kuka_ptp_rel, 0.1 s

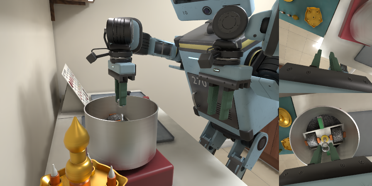R joints 124 -9 -86 49 96 -98 61, 555 79 1061, 0 0 -100, -2 -100 0, 25. L joints 152 66 -111 123 -70 94 -124, 389 313 1080, 1 0 -100, 2 -100 0, 27. Torso joints 430. Base. Camera 770 636 1261, -43 -86 -28, -90 44 2

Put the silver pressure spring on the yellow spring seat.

R: PTP_REL {A1 -0.06, A2 -0.01, A3 -0.01, A4 0.13, A5 -0.03, A6 0.05, A7 0.13}
R: GRIP(19.3)
